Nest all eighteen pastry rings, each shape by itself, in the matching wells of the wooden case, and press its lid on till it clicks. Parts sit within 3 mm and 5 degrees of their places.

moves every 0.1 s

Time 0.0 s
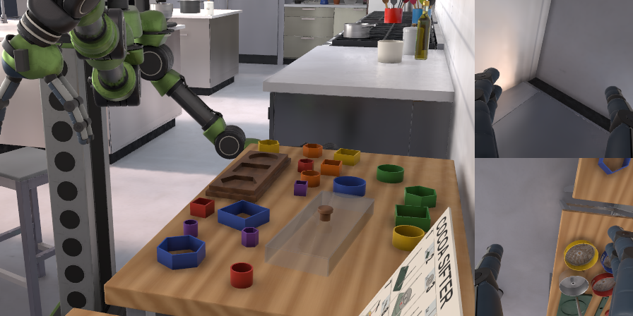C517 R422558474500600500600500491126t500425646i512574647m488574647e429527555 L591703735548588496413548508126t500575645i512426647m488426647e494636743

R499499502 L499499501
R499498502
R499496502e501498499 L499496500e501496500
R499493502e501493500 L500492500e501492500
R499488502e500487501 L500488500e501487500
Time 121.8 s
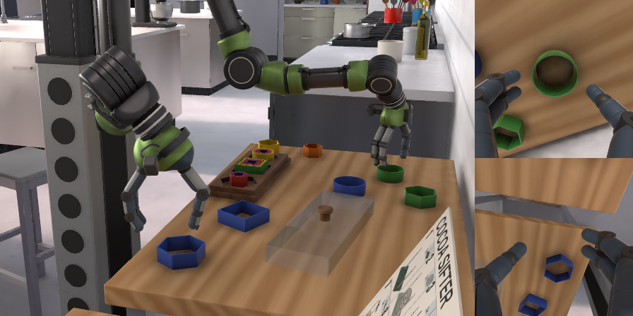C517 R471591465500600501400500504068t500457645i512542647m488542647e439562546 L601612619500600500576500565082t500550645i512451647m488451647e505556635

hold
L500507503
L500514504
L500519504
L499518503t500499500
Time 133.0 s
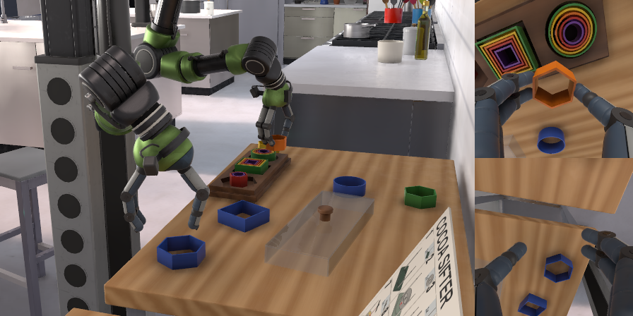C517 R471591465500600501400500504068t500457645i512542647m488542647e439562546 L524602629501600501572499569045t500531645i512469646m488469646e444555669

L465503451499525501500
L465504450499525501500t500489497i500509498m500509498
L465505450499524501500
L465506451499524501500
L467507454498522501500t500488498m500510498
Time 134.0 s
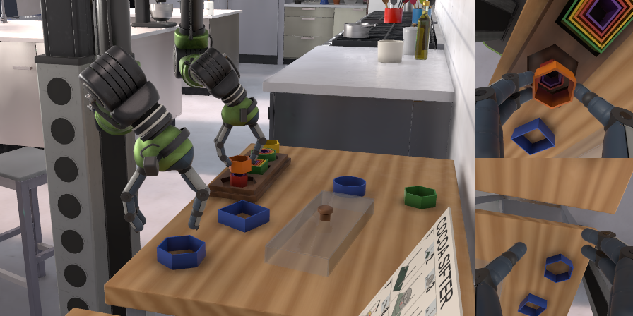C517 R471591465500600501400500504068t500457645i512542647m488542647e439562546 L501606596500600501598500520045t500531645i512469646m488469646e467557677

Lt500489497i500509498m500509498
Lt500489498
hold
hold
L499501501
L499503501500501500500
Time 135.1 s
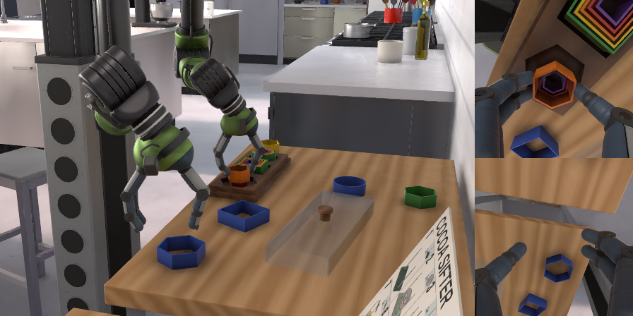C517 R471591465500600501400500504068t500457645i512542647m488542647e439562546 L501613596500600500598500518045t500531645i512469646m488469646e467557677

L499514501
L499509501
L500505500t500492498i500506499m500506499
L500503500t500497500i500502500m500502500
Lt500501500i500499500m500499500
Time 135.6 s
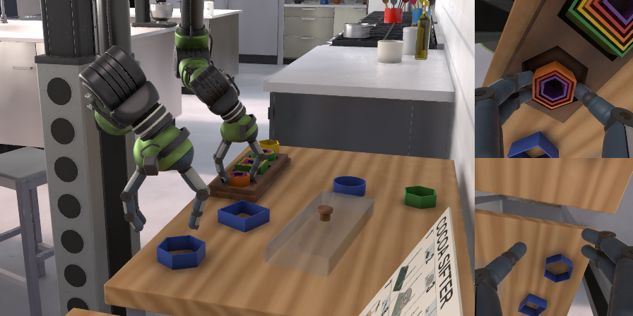C517 R471591465500600501400500504068t500457645i512542647m488542647e439562546 L501616596500600500598500518046t500532645i512468646m488468646e467557677

Lt500502500i500498500m500498500
Lt500503500i500497500m500497500
Lt500504500i500496500m500496500
Lt500506500i500495500m500495500
hold
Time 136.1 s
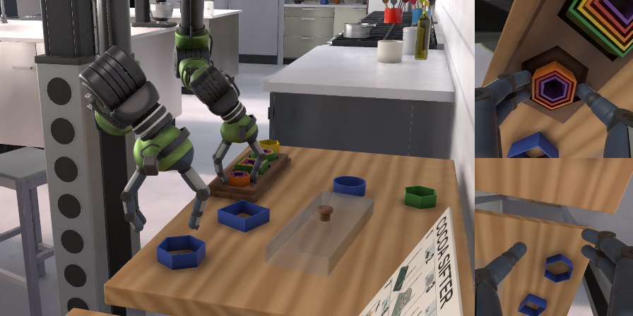C517 R471591465500600501400500504068t500457645i512542647m488542647e439562546 L501616596500600500598500518057t500537645i512464646m488463646e467557677

L499499501
hold
L499498501
L500490501
L501481500
L507473500500497500500
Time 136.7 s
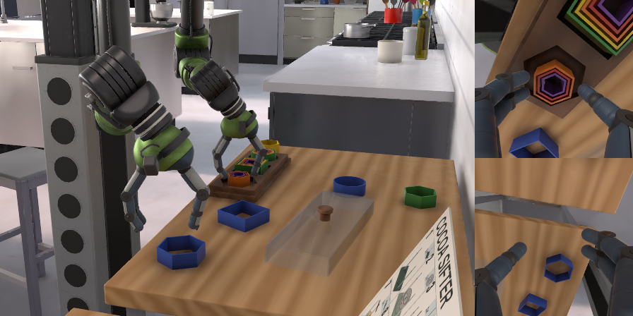C517 R471591465500600501400500504068t500457645i512542647m488542647e439562546 L501613596500600500598500518060t500539645i512462646m488462646e467557677

L515471500500494500500t500504500i500496500m500496500
L532478500500489500500t500513500i500487500m500487500
L547489500500484499500t500515500i500484500m500484500
L559497499500481499500t500512500
L563501499500480499500
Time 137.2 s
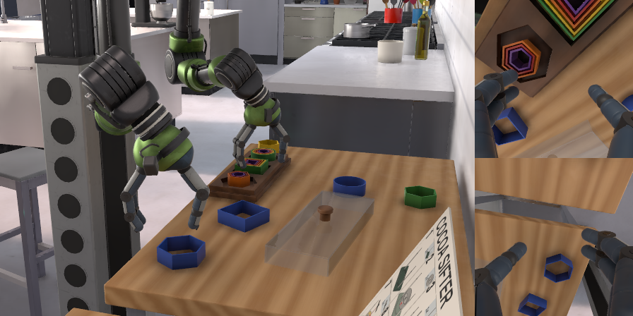C517 R471591465500600501400500504068t500457645i512542647m488542647e439562546 L517606595499600500593501537090t500554646i512447647m488447647e463560668

L565502499501479499500i500498500m500498500
L565502499501479499500
L565503499501478499500
L565504499500479499500
L564506500500479499500
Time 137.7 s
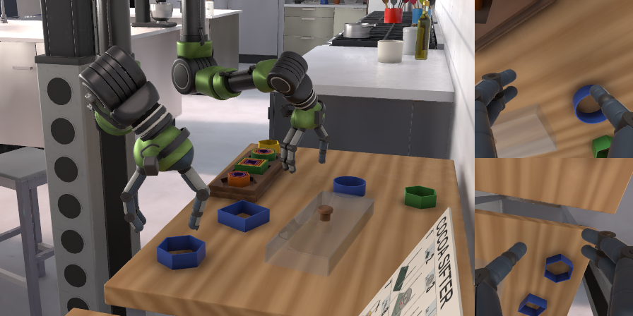C517 R471591465500600501400500504068t500457645i512542647m488542647e439562546 L541607594499600500579501561092t500555646i512446647m488446647e471562648

L563507500500479499500
L558508500500480499500
L552508500500483499500
L539508500500487499500
L527507500500491499500
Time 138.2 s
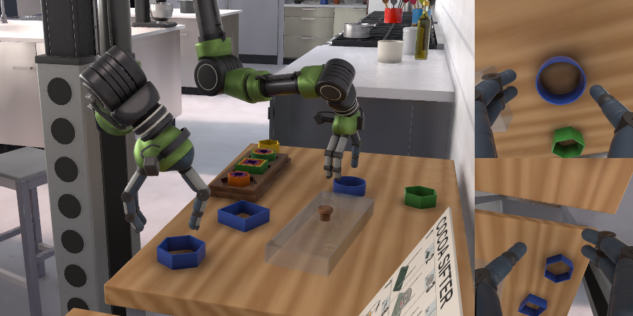C517 R471591465500600501400500504068t500457645i512542647m488542647e439562546 L566611594499600500559501580092t500555646i512446647m488446647e488561634

L515504501
hold
L501500501500499500500
hold
hold
hold
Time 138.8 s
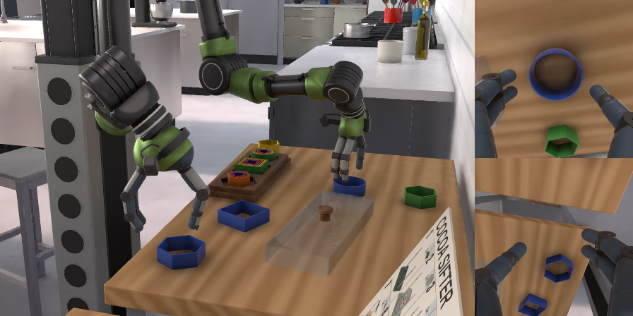C517 R471591465500600501400500504068t500457645i512542647m488542647e439562546 L569612594500600500557500582092t500555646i512446647m488446647e491560632

L500506503
L501513504
L500518504
L500519503
L500515502t500495500i500504500m500504500
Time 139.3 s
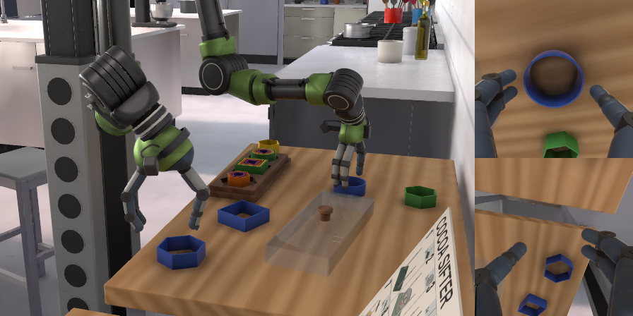C517 R471591465500600501400500504068t500457645i512542647m488542647e439562546 L569617594500600500557500582092t500555646i512446647m488446647e491560632

L499510501t500498500i500502500m500502500
L499505501t500493500i500506500m500505500
Lt500501500i500501500m500501500
Lt500501500
Lt500496500i500504500m500504500
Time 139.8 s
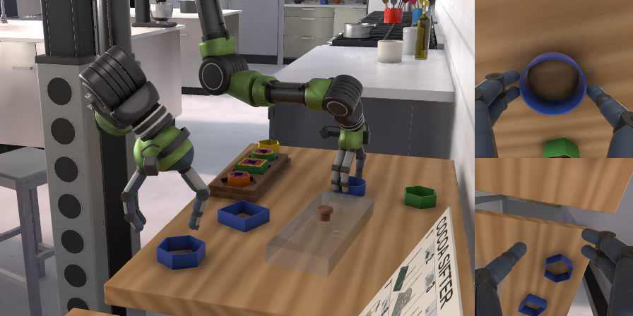C517 R471591465500600501400500504068t500457645i512542647m488542647e439562546 L569620595500600500557500582085t500552646i512450647m488450647e491560633

Lt500495500i500505500m500505500
Li500505500m500505500
Lt500499500i500501500m500501500
Lt500492500i500506500m500506500
Lt500483498i500513499m500512499
L500498500t500477497i500518499m500518499
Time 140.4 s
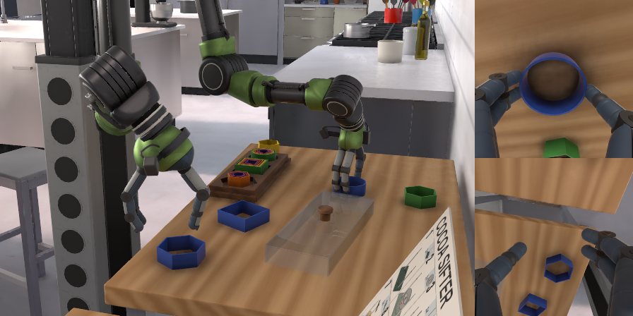C517 R471591465500600501400500504068t500457645i512542647m488542647e439562546 L569620595500600500557500582073t500545645i512454646m488455646e491560633

L500489500t500481498i500516499m500515499
L499479501t500484498i500514499m500514499
L493468507500498500500t500488499i500511499m500510499
L486462514500496500500t500491500i500509500m500508500
L474466526500493500500t500493500i500508500m500507500
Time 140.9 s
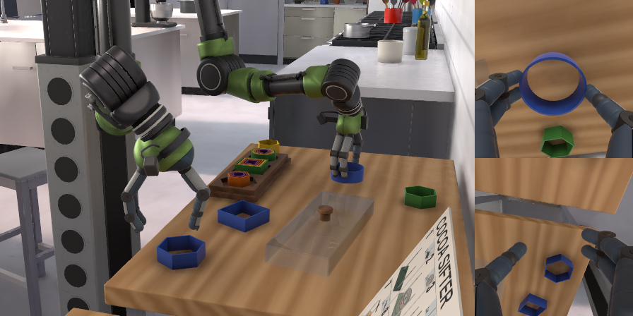C517 R471591465500600501400500504068t500457645i512542647m488542647e439562546 L567610597500600500554500584073t500545645i512455647m488455646e489560634

L463474537500490500500t500494500i500507500m500506500
L455483545500487500500
L452489548500486500500t500492500i500508500m500507500
L451494549500486500500
L451496549501486500500
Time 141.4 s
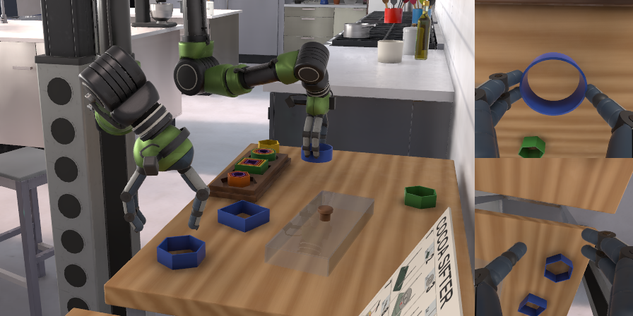C517 R471591465500600501400500504068t500457645i512542647m488542647e439562546 L549603615501600499538500592073t500546645i512455647m488455647e473563646

L451498549501487500500t500491500
L451500549500487500500
L451502548500486500500
L451504548501485501500
L455505544501486501500i500508500m500507500
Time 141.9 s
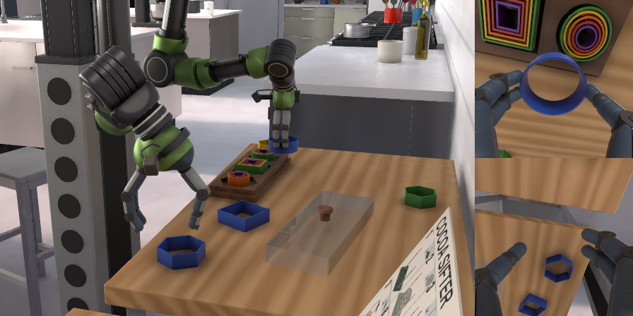C517 R471591465500600501400500504068t500457645i512542647m488542647e439562546 L529604636501600500519500598073t500546646i512455647m488455647e451559658

L460506539501488501500
L469506530500491501500i500509500
L478506521500494501500m500508500
L487504512
L494502506501498500500
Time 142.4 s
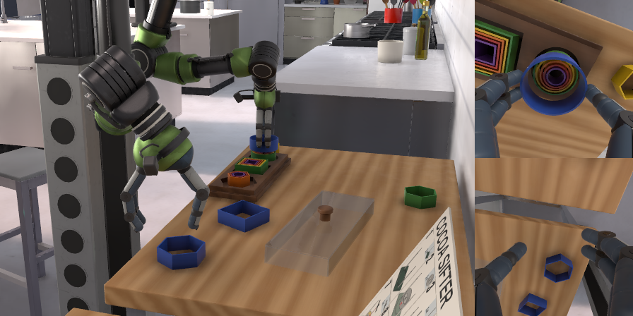C517 R471591465500600501400500504068t500457645i512542647m488542647e439562546 L518606646500600500508500600073t500546646i512455647m488456647e437554660

Lt500490499
hold
hold
L500501501
L501504502
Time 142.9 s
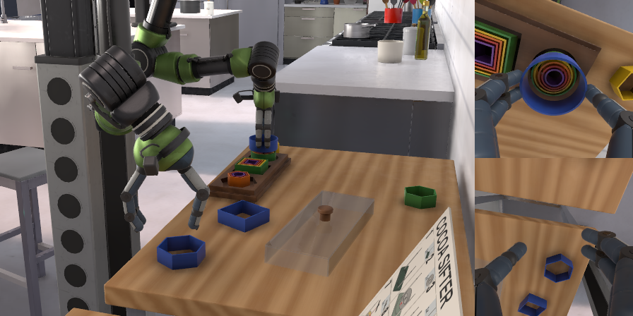C517 R471591465500600501400500504068t500457645i512542647m488542647e439562546 L518607646500600500508500600073t500546645i512455647m488455647e437554661

L501508502
L500513501t500492500i500507500m500506500
L500517500
L500520500
L500518500t500491500
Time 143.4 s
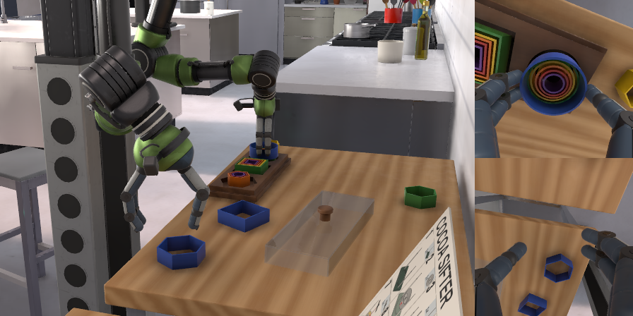C517 R471591465500600501400500504068t500457645i512542647m488542647e439562546 L518613647500600501508500600073t500546645i512455647m488455647e437554660

L499514501i500508500m500507500
L499509501
L499505501t500493500i500506500m500506500
Lt500498500i500502500m500502500
L500501500t500501500i500499500m500499500
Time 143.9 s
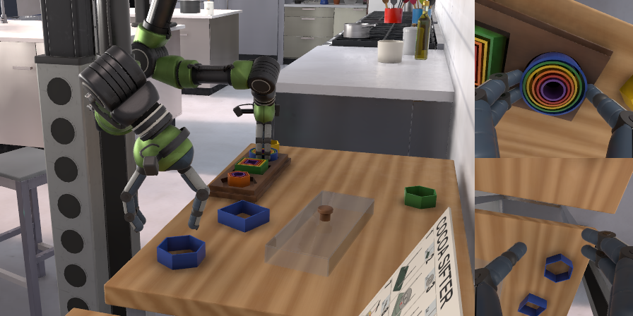C517 R471591465500600501400500504068t500457645i512542647m488542647e439562546 L518616647500600500508500600074t500546645i512454647m488455647e437554660

Lt500502500i500498500m500498500
Lt500503500i500496500m500496500
Lt500504500i500495500m500495500
Lt500506500i500495500m500494500
hold
